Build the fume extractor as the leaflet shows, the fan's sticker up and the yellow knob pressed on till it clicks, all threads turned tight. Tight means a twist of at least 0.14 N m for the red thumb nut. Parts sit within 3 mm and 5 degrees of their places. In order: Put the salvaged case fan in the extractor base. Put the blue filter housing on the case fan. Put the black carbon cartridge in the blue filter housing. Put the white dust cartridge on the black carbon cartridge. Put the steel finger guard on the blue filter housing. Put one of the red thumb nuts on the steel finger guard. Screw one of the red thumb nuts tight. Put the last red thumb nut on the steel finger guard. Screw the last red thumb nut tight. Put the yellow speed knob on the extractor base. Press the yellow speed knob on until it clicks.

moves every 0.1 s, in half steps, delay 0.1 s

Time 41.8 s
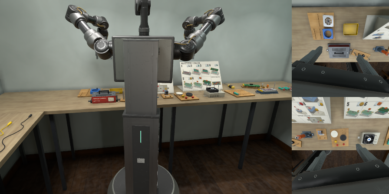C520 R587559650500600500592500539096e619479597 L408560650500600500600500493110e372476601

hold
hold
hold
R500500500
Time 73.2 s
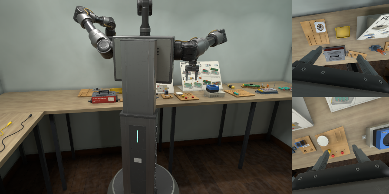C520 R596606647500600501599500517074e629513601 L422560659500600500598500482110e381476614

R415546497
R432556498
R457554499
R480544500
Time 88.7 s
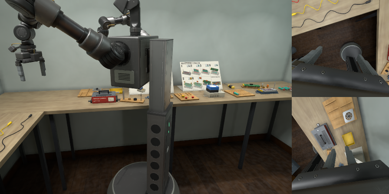C520 R409560652500600500499500600030e468478669 L357560477500600500532500595110e395476429

hold
R486524514499502502500
R470550524499504502500
R457574536499504502500
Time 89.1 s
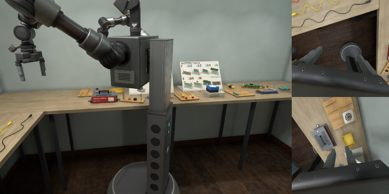C520 R408563653499600500500500600030e467479670 L357560477500600500532500595110e395476429

R448586541500504504500
R447594545500506506500e459570520
R449594544500506506500e460576518
R450594542500506506500e463584517
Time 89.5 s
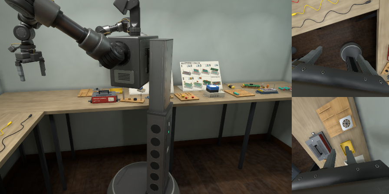C520 R398578660497600499503501600030e459491672 L357560477500600500532500595110e394476429

R449598539500506506500e464586513
R452598537500506506500e466588510
R453600535500504506500
R460598529500504506500
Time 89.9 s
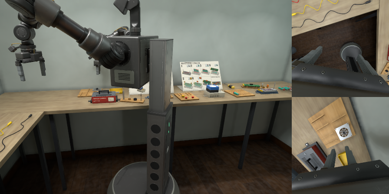C520 R387600669494600498508502600030e450508674 L357560477500600500532500595110e395476429

R467594523500504506500
R475576513500502506500
R484556508
R490538502500500504500
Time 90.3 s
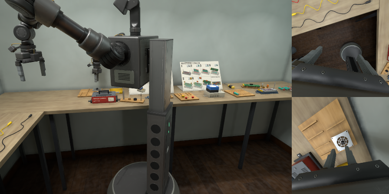C520 R381617673491600498509503600030e444521673 L357560477500600500532500595110e395476429

R496526500
R498516499
R500510500
R498506499
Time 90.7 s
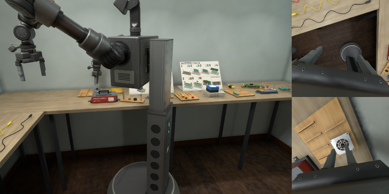C520 R380623674489599498509503600030e443526672 L357560477500600500532500595110e395476429

hold
R500502500
R500500500
hold
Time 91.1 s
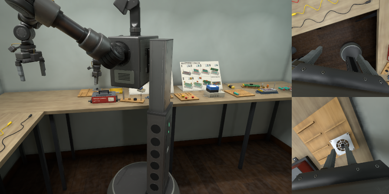C520 R380624674489599498509503600030e442526672 L357560477500600500532500595110e394476429

hold
hold
R506520507
R511540511499500502500
R509550510
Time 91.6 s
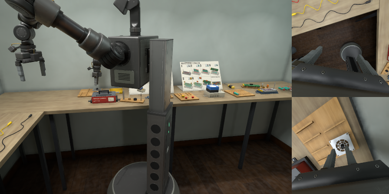C520 R380626674489599498509503600030e442527672 L357560477500600500532500595110e394476429

R502546505
R497536501
R496524498502500501500
R499512497
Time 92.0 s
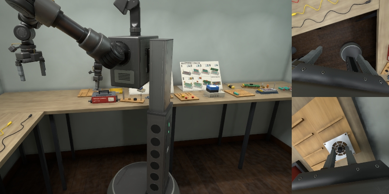C520 R380635675488599497509504599030e442533672 L357560477500600500532500595110e395476429

hold
hold
R499500502500500500470
hold
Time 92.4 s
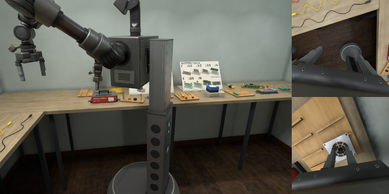C520 R380636675488599498509503600030e442535672 L357560477500600500532500595110e394476429

R500500500
hold
hold
hold
hold
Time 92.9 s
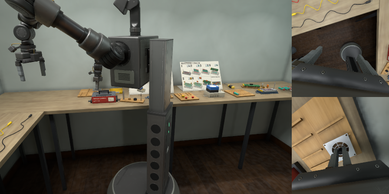C520 R380636675488599498509503600013e442535672 L357560477500600500532500595110e394476429

hold
R503484499
R504466500
R508442501501502498500
R512424496
R520404493500502496500
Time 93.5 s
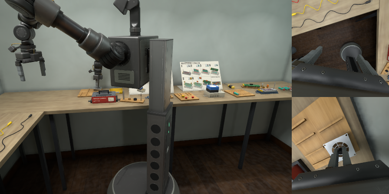C520 R381630675489599498510503599013e443530673 L357560477500600500532500595110e394476429

R527396487e530426512
R534392482500502496500
R540392476500504496500
R545396471499506493500
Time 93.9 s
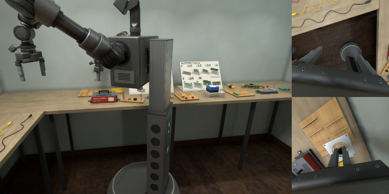C520 R386610673490600499511502599013e450516676 L357560477500600500532500595110e394476429

R546400467499506493500
R547402465500506494500
R550402462500506494500e538434496
R554404459500506494500e540422488
